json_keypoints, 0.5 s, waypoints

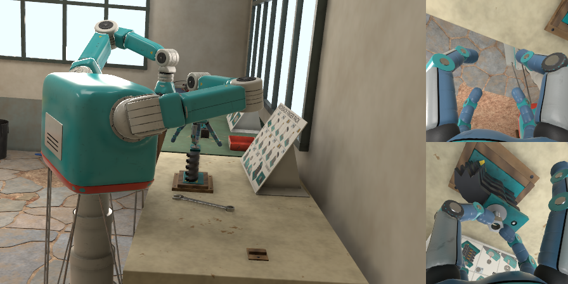R 367 10 150, 0 0 -100, 65 76 0, 13, tips 0 -14 111, 80 0 120, 0 13 111, -87 0 116. L 354 244 210, -1 0 -100, 58 -81 -1, 64, tips 0 39 123, 38 0 123, 0 -39 123, -39 0 123. Base. Camera -467 -1390 549, 53 82 -23, 85 -53 8
{"right": {"points": [367.0, 10.2, 270.2, 356.6, -2.1, 150.2, 377.9, 23.0, 150.3], "thumb": [0.0, -13.5, 111.0], "index": [79.8, 0.0, 119.9], "middle": [0.0, 12.8, 110.9], "ring": [-86.9, 0.0, 116.3]}, "left": {"points": [355.5, 243.8, 330.1, 378.4, 209.9, 209.7, 329.3, 278.2, 210.5], "thumb": [0.0, 38.6, 122.9], "index": [38.5, 0.0, 123.0], "middle": [0.0, -38.9, 122.8], "ring": [-38.8, 0.0, 122.9]}, "base": [0.0, 0.0, 0.000]}

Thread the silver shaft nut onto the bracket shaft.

{"right": {"points": [367.3, 9.9, 267.4, 361.3, 2.5, 147.4, 374.0, 17.9, 147.5], "thumb": [0.0, -10.2, 109.1], "index": [79.7, 0.0, 120.0], "middle": [0.0, 7.5, 108.3], "ring": [-87.8, 0.0, 115.5]}, "left": {"points": [355.5, 243.9, 330.1, 378.5, 210.0, 209.7, 329.4, 278.2, 210.5], "thumb": [0.0, 38.4, 122.8], "index": [38.7, 0.0, 123.0], "middle": [0.0, -39.0, 122.7], "ring": [-38.6, 0.0, 122.9]}, "base": [-0.1, 0.0, 0.000]}
